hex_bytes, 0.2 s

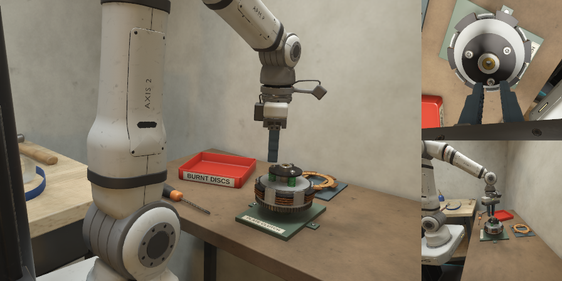R 141 237 759, 0 100 0, -19 0 -98, 20. Camera 384, 0 26 96, 100 -2 0

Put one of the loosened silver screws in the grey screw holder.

8097FA848800800800D14
